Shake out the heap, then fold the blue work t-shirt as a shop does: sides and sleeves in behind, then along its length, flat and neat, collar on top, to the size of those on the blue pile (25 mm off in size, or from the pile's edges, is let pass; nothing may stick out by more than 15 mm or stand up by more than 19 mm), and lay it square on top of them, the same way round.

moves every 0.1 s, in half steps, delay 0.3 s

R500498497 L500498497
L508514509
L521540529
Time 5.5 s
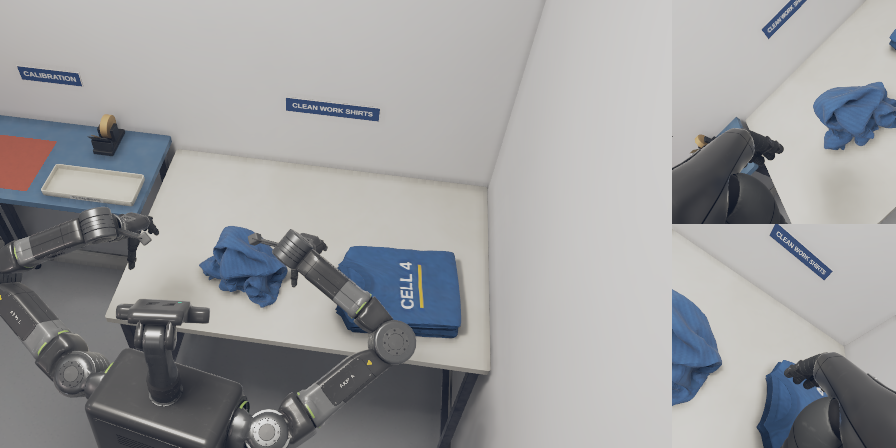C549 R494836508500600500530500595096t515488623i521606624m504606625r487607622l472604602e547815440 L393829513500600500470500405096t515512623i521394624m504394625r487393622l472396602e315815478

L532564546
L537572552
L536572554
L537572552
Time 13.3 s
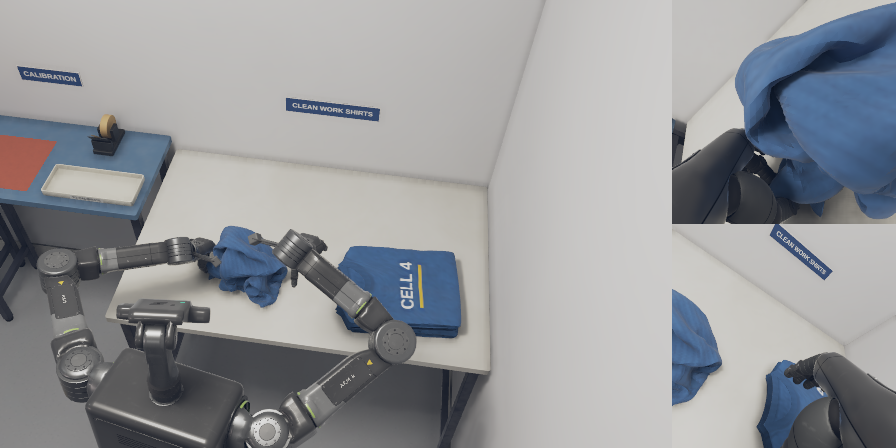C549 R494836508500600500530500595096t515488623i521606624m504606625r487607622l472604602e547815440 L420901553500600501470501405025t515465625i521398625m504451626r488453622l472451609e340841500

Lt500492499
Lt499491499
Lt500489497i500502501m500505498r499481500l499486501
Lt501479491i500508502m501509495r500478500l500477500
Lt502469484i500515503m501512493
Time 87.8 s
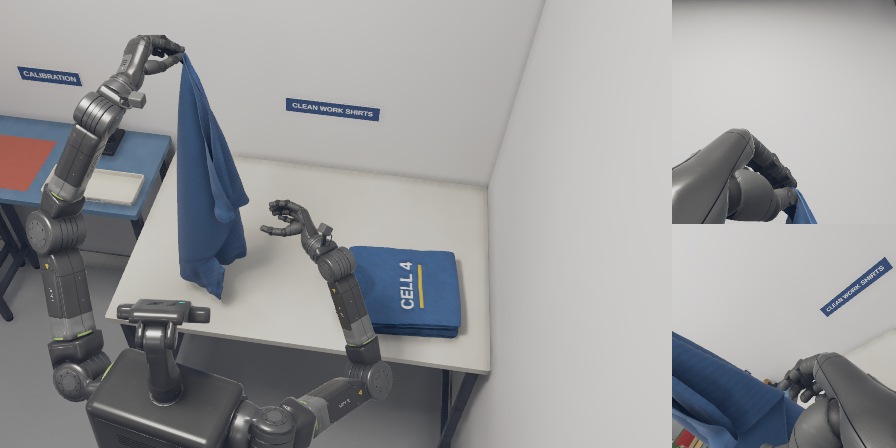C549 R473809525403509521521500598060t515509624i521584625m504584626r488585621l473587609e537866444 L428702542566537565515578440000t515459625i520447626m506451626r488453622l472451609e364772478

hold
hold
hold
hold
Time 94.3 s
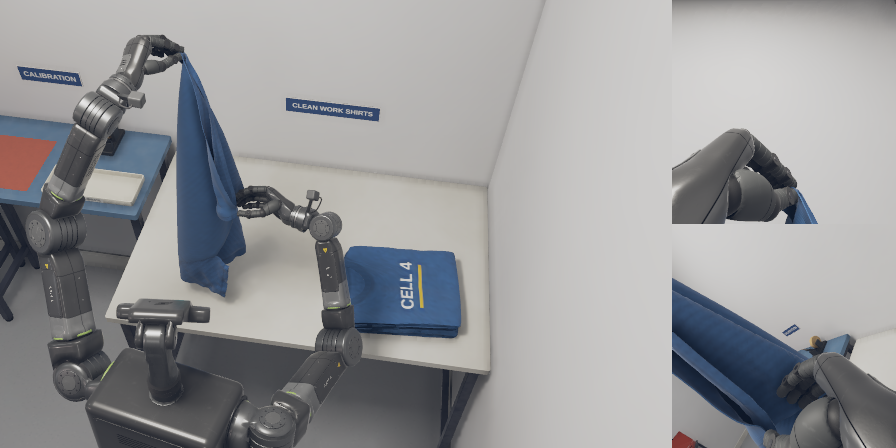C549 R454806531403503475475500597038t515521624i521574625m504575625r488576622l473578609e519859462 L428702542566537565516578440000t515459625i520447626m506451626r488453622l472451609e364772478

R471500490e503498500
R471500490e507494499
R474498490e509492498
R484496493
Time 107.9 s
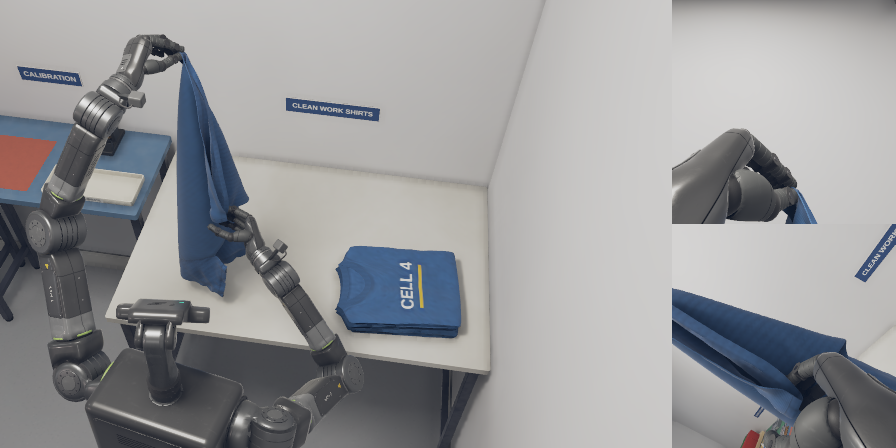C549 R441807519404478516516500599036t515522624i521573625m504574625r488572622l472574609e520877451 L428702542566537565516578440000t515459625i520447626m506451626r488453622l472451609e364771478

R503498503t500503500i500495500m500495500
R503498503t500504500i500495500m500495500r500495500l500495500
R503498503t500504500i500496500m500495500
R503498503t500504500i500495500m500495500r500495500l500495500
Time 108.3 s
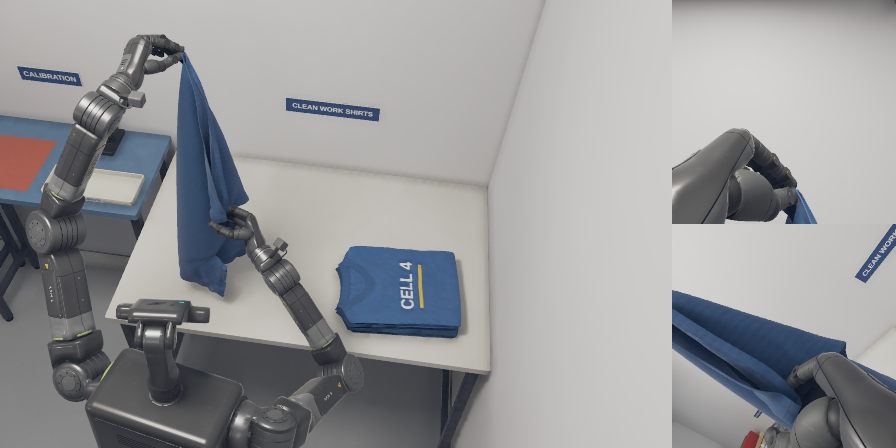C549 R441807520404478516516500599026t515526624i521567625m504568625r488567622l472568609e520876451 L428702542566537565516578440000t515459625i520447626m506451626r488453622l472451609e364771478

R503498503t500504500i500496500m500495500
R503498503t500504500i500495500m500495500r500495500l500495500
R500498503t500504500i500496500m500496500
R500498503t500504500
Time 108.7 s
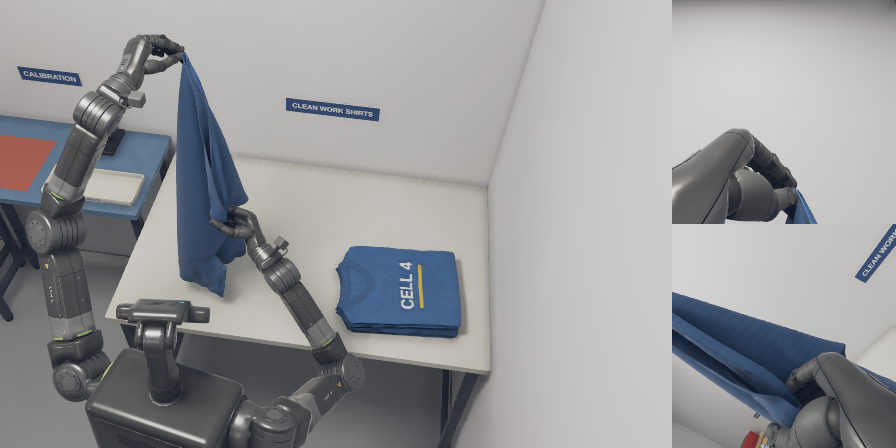C549 R441807522404478516516500599016t515530624i521561626m504561625r488561622l472563609e521876451 L428702542566537565516578440000t515459625i520447626m506451626r488453622l472451609e364771478

Rt499504500
Rt500510497i500493498m500496499r500494500l500494500
Rt502518493i499488496m500494498r500493500l500493500
Rt503526488i499484493m500491496r500493500l501493500
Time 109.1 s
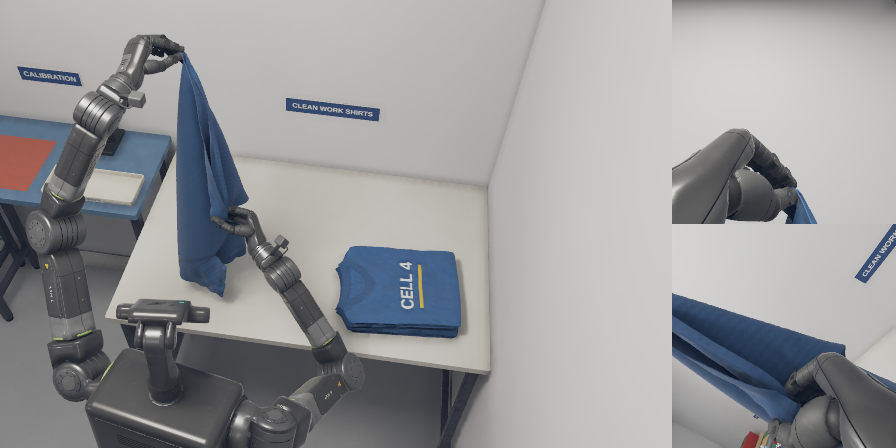C549 R441807523404478516516500599008t516534624i521557626m504557625r488557622l472559609e521875452 L428702542566537565516578440000t515459625i520447626m506451626r488453622l472451609e364771478

Rt503525488i499485493
Rm501493497
Ri497484493r500499500l500499500
Rt503523489m501492497r500499500l500499500
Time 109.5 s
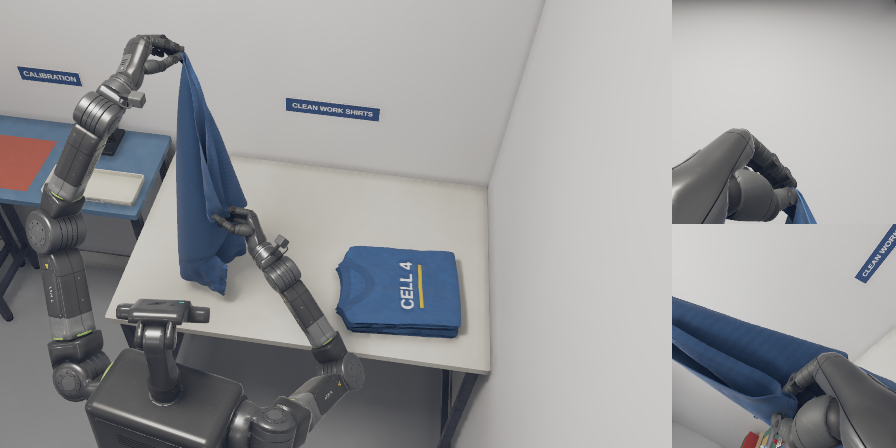C549 R441807523404478516516500599000t515542622i522553625m504553624r488550622l472552610e521875452 L428702542566537565516578440000t515459625i520447626m506451626r488453622l472451609e364771478

hold
Rt505524488i501483493r500499500l500499500
hold
hold
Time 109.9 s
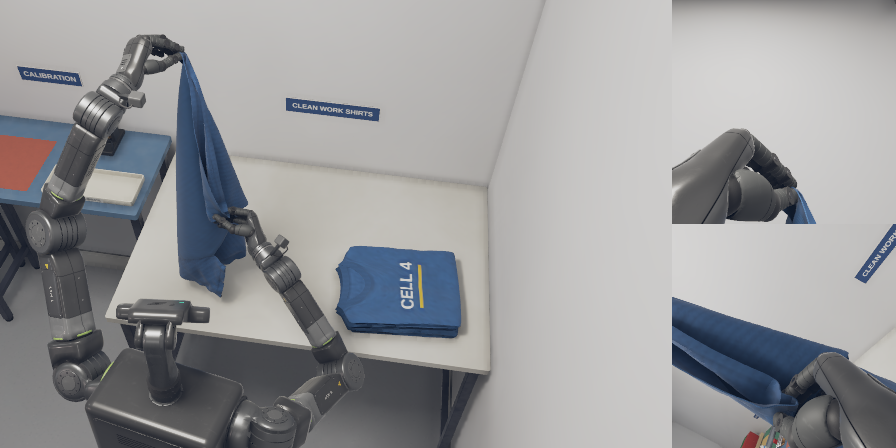C549 R441807523404478516516500599000t513542622i518554625m504554625r488549622l473550609e521875452 L428702542566537565516578440000t515459625i520447626m506451626r488453622l472451609e364771478

Rr500499500l500499500
Rt506525488i503482492m501490495
hold
hold
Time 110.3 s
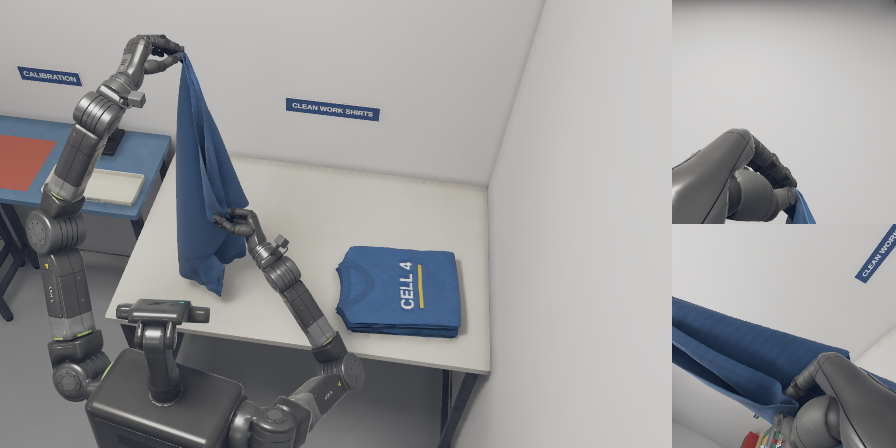C549 R441807523404478516516500599000t512542622i517553625m504554626r488548622l473550610e521875452 L428702542566537565516578440000t515459625i520447626m506451626r488453622l472451609e364771478

Rm500490495
hold
R503496497
R520486496499506493500 L496500498
R543472496499512486500 L488502502500502497500
R559462493498516478500 L483502504
R563462495495516478500 L483502504497502497500
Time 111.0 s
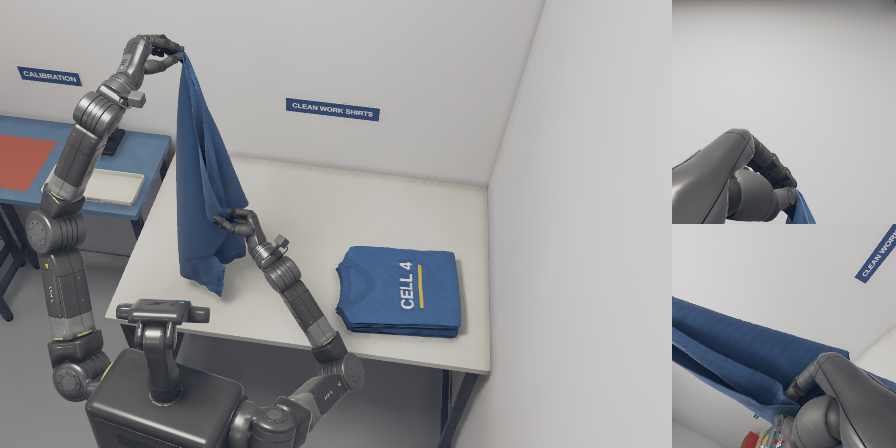C549 R442807523404478516516500599000t512542622i516553625m504554626r488547622l473549610e521875452 L428702542566537565516578440000t515459625i520447626m506451626r488453622l472451609e364771478

R563462495494516477500 L484504503499502498500
R563460495495518475500 L483504504499502498500
R563460495495518475500 L481504505500502497500
R560460495497518477500 L483502504
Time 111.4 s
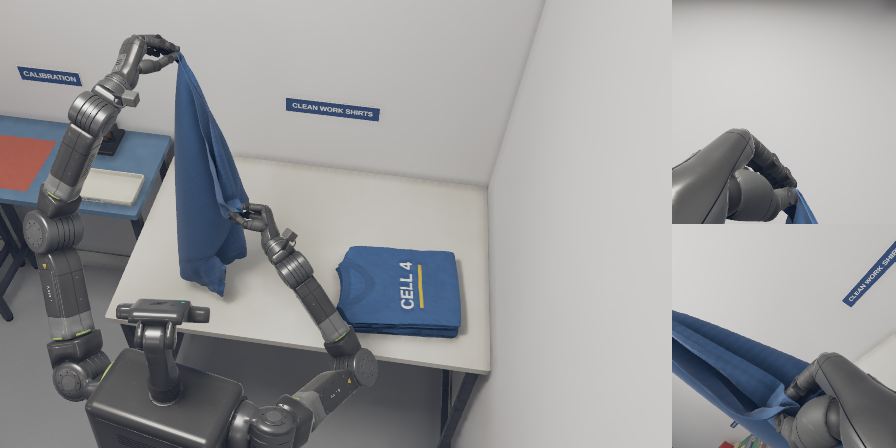C549 R452801523404491526526500596000t512542622i516553625m504554626r488547622l473549610e528867451 L425703543567536564516578439000t515459625i520447626m506451626r488453622l472451609e362773479

R556456496498518478500 L485506504
R550452495501518479500 L488508504
R547448495504520479500 L489510506500498497500e484508503
R545448495506520479500 L491508505e484508503
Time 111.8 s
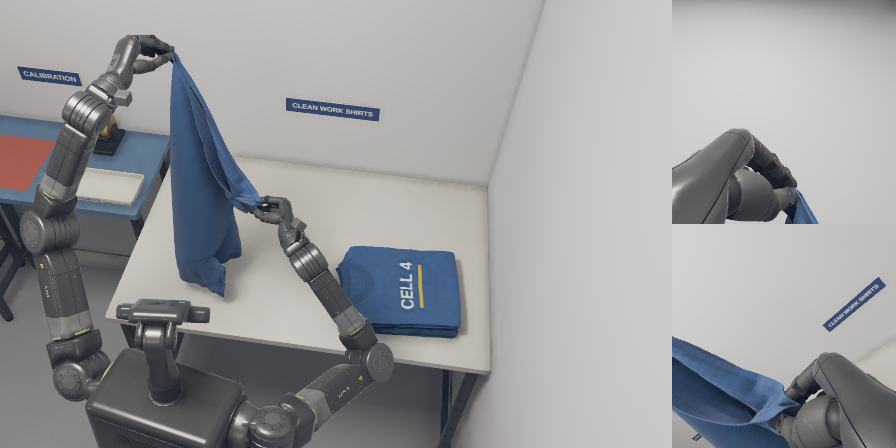C549 R464795523407507537537498593000t512542622i517553625m504554626r488547622l473549610e537855450 L422704545569535564517577439000t515459625i520447626m506451626r488453622l472451609e359775481

R543448496506520479500 L491508505502498499500e484508503
R543446496506520479500 L491508505
R545448495505522481500 L491510505502498499500
R545446495505522481500 L491508505
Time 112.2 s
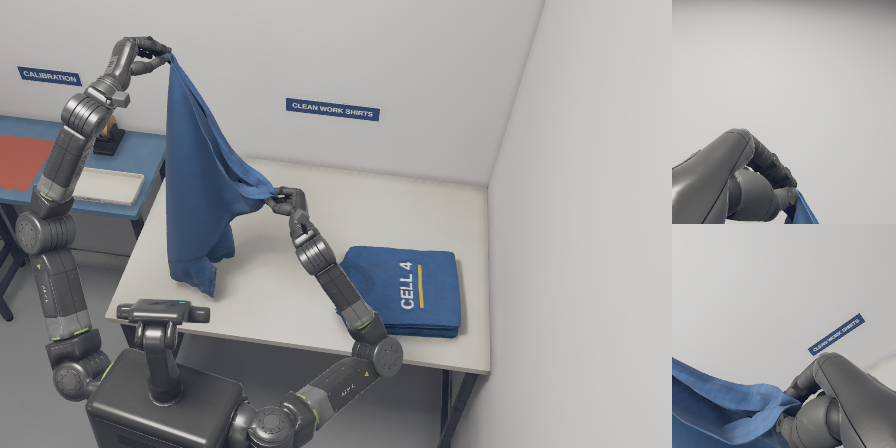C549 R474786523415518549548489587000t512542622i517553625m504554626r488547622l473549610e541844449 L420706547568535564518577439000t515459625i520447626m506451626r488453622l472451609e356776481

R545446495505520481500 L491508505502498499500
R543446496506520479500 L491508505503498500500
R543448496506520479500 L491510505
R543448496506522479500 L489510506502498499500
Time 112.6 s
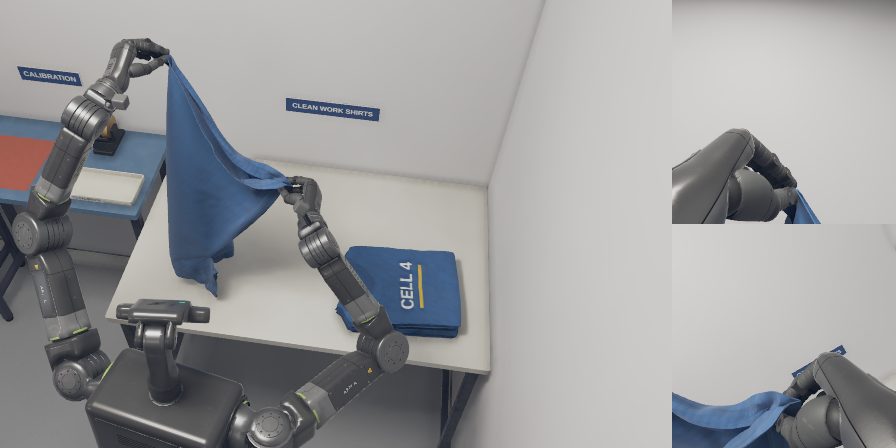C549 R483776523425527561557480579000t512542622i517553625m504554626r488547622l473549610e543833447 L418708548568534565519578440000t515459625i520447626m506451626r488453622l472451609e353778482

R543448496504520479500 L489510506502498499500
R543446496505520481500 L491508505503498497500
R539438494508520481500 L493508503502498499500
R532432495512518480500 L497510503500496497500
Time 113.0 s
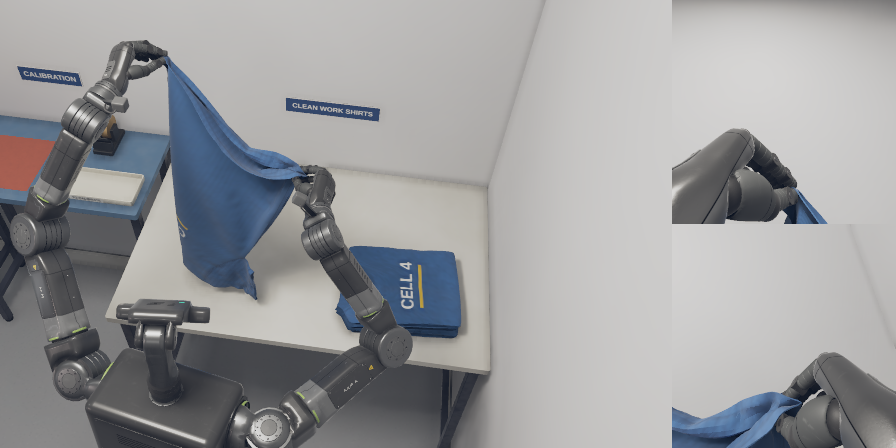C549 R490768523436533570563470572000t512542622i517553625m504554626r488547622l473549610e544824445 L417710550567533566520578441000t515459625i520447626m506451626r488453622l472451609e351780483

R529426495514516479500 L498510501500496497500
R527426496514516479500e484456500 L500512500500496497500
R528424493514516479500e483458501 L498510501500496497500
R528424493514516479500 L498512501500496497500
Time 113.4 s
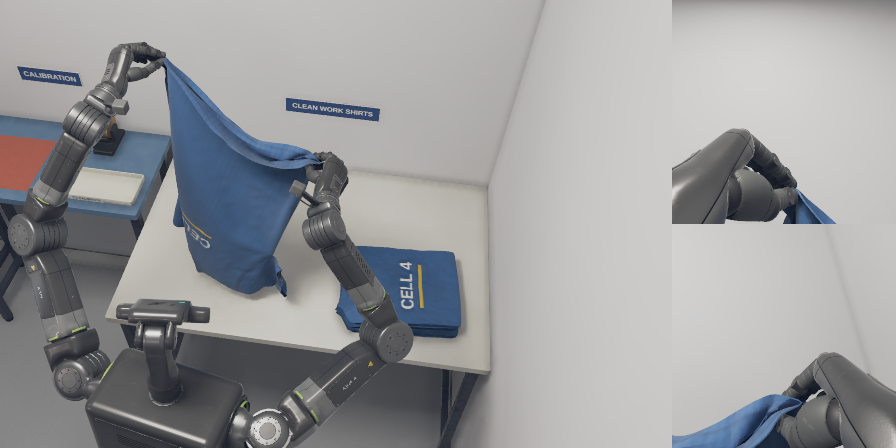C549 R499756523452537580567457560000t512542622i517553625m504554626r488547622l473549610e543815444 L416713551566531568523578442000t515459625i520447626m506451626r488453622l472451609e349782484

R528422493515516480500 L498510501
R526426494515518480500 L500512500500498497500
R527424496515518480500 L500510503500496497500
R529424495515516477500 L500510503499496496500
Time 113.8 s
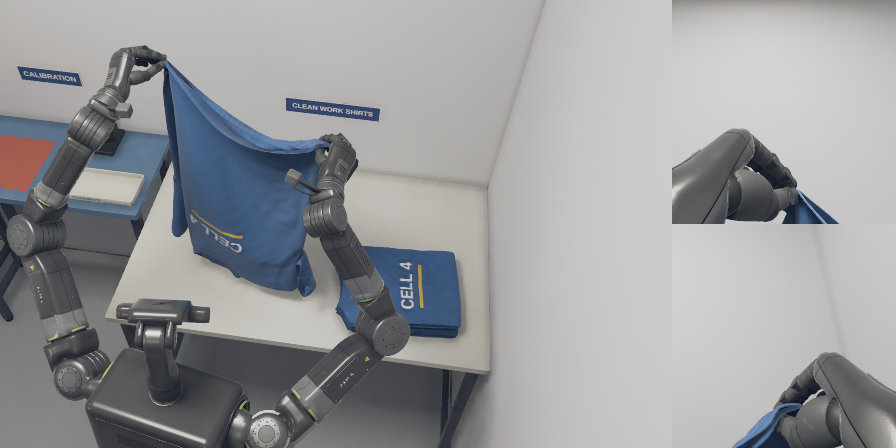C549 R505741522466536587565442549000t512542622i517553625m504554626r488547622l473549610e541806443 L415715552565530570526578443000t515459625i520447626m506451626r488453622l472451609e348784485

R529424495515516477500 L498510501500496497500
R528426493515516480500 L500510500500496497500
R519446495510512487500 L499506498
R509474495505506493500 L499502498
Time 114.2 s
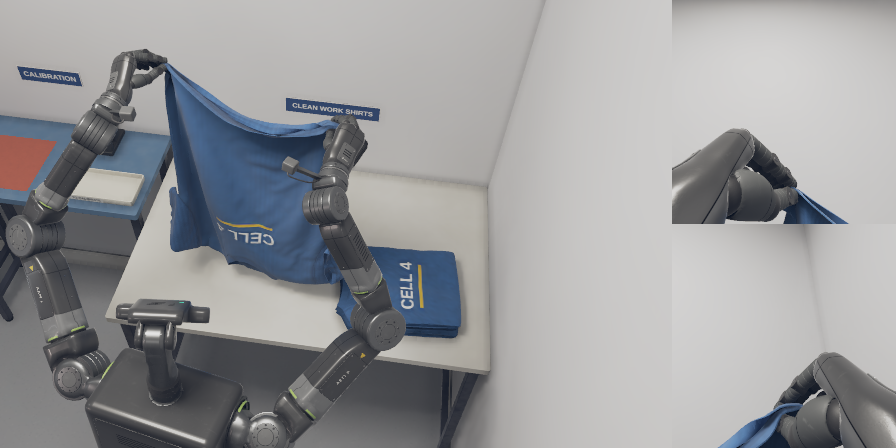C549 R511727522481532593561430537000t512542622i517553625m504554626r488547622l473549610e537798442 L415718553564529571528577443000t515459625i520447626m506451626r488453622l472451609e347785486

hold
hold
hold
hold
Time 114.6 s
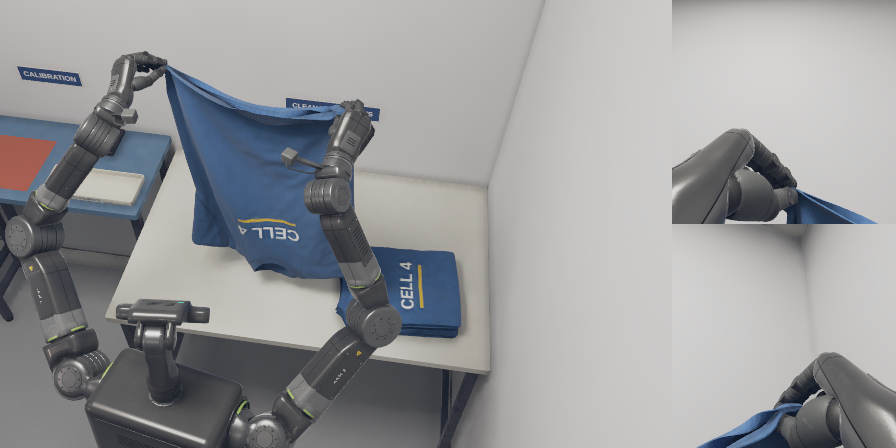C549 R515719522489528595557423529000t512542622i517553625m504554626r488547622l473549610e535793441 L415719554563528572530577444000t515459625i520447626m506451626r488453622l472451609e346787486

hold
hold
hold
hold
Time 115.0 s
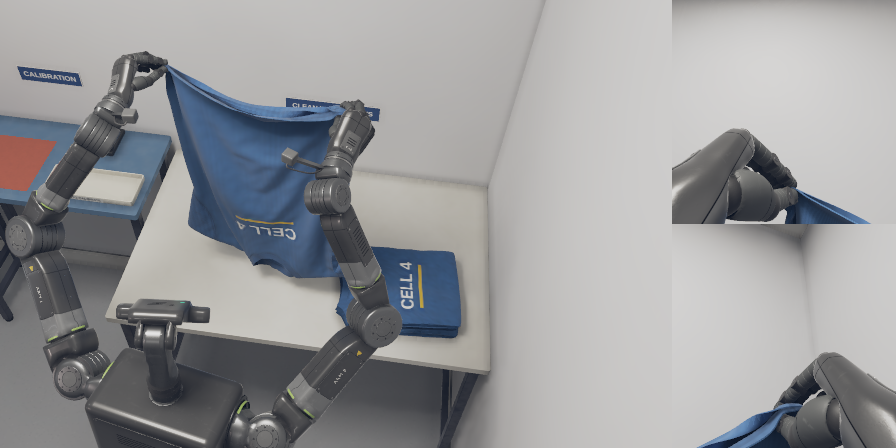C549 R515719522489528595557423529000t512542622i517553625m504554626r488547622l473549610e535793441 L415719554563528572530577444000t515459625i520447626m506451626r488453622l472451609e346787486

hold
hold
hold
hold
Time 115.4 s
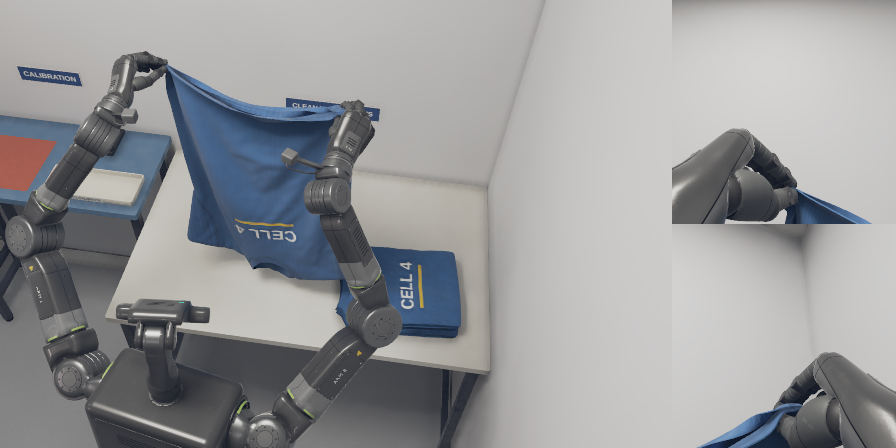C549 R515719522489528595557423529000t512542622i517553625m504554626r488547622l473549610e535793441 L415719554563528572530577444000t515459625i520447626m506451626r488453622l472451609e346787486

hold
hold
hold
hold
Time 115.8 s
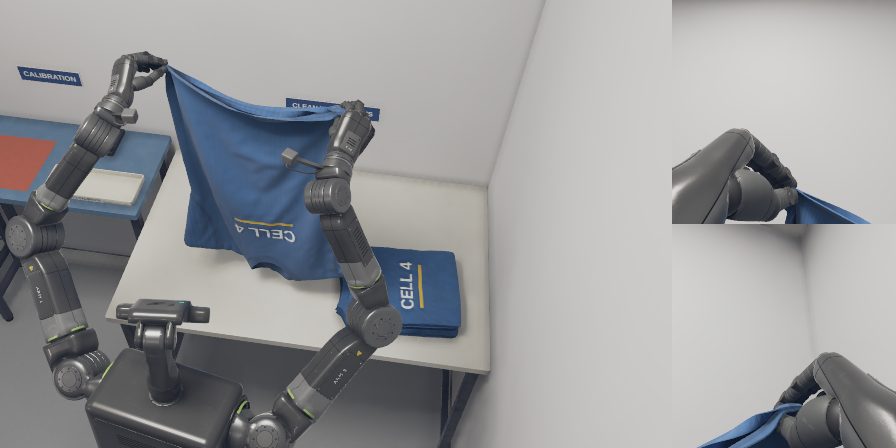C549 R515719522489528595557423529000t512542622i517553625m504554626r488547622l473549610e535793441 L415719554563528572530577444000t515459625i520447626m506451626r488453622l472451609e346787486

hold
hold
hold
hold
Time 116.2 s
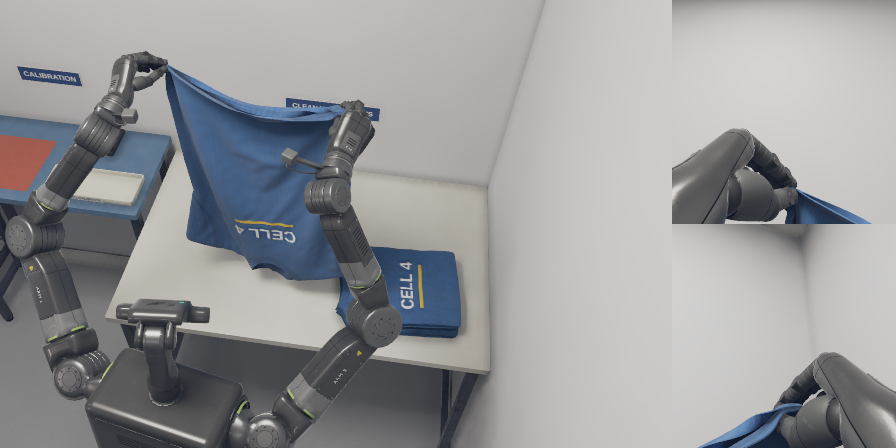C549 R515719522489528595557423529000t512542622i517553625m504554626r488547622l473549610e535793441 L415719554563528572530577444000t515459625i520447626m506451626r488453622l472451609e346787486

hold
hold
hold
hold
